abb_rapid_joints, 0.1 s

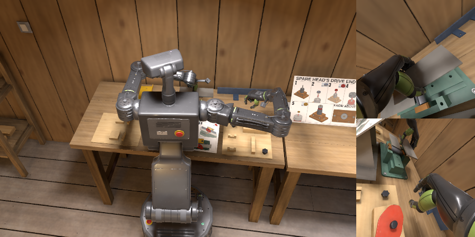R joints 95 108 -106 103 137 -56 -77, 332 -448 167, 17 20 -96, 62 74 26, 14, tips 15 26 124, 15 67 125, 6 43 74, -10 40 66, -21 39 59. L joints 90 0 -95 101 53 -89 97, 429 -118 177, -1 0 -100, -100 9 1, 65, tips 19 -6 124, 20 -88 125, 3 -84 125, -13 -87 122, -27 -87 109. Torso joints 467. Base. Camera -1079 -141 1501, 69 6 -72, 5 -100 -3
T_ROB_R: MoveAbsJ [94.9,108.5,-106.1,102.8,137.4,-56.0,-76.6], vmax, fine, tool0;
T_ROB_R: g_MoveTo 13.8;
T_ROB_R: Set_thumb [15.1,26.4,124.0];
T_ROB_R: Set_index [15.3,67.1,125.4];
T_ROB_R: Set_middle [6.1,43.3,74.1];
T_ROB_R: Set_ring [-9.5,39.7,66.3];
T_ROB_R: Set_little [-21.5,38.9,59.2];
T_ROB_L: MoveAbsJ [90.3,0.5,-94.9,101.0,52.7,-89.0,97.5], vmax, fine, tool0;
T_ROB_L: g_MoveTo 65.0;
T_ROB_L: Set_thumb [18.9,-6.3,124.4];
T_ROB_L: Set_index [20.2,-88.2,125.1];
T_ROB_L: Set_middle [3.5,-84.4,124.9];
T_ROB_L: Set_ring [-12.8,-87.0,121.7];
T_ROB_L: Set_little [-27.5,-87.3,108.8];
Set_torso [467.0];
Set_base [0.0,0.0,0.0];

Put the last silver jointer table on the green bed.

T_ROB_R: MoveAbsJ [94.8,108.5,-106.1,103.1,137.3,-55.8,-76.5], vmax, fine, tool0;
T_ROB_R: Set_thumb [15.6,26.2,124.1];
T_ROB_R: Set_index [14.5,66.7,125.3];
T_ROB_R: Set_middle [6.0,44.0,74.5];
T_ROB_R: Set_ring [-9.5,39.8,66.4];
T_ROB_R: Set_little [-20.8,39.5,59.4];
T_ROB_L: MoveAbsJ [82.5,-5.2,-92.6,96.8,45.4,-92.9,96.7], vmax, fine, tool0;
T_ROB_L: g_MoveTo 49.6;
T_ROB_L: Set_thumb [18.7,-47.5,115.4];
T_ROB_L: Set_index [20.2,-65.6,123.3];
T_ROB_L: Set_middle [4.0,-74.7,123.1];
T_ROB_L: Set_ring [-12.5,-82.4,121.6];
T_ROB_L: Set_little [-27.7,-83.1,109.5];
Set_torso [467.9];
Set_base [-0.3,-0.2,0.0];
